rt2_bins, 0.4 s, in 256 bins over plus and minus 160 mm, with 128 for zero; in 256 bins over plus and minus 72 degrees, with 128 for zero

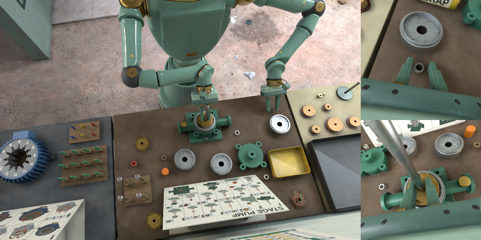R 532 3 116, 72 -2 -70, -3 -100 0, 19. L 497 356 27, 71 0 -71, 0 -100 0, 33. Base. Camera 896 -145 1078, -36 3 -93, 14 99 -2

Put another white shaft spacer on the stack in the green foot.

0 128 128 121 128 128 128 255 129 128 122 128 128 128 179 128 128 128
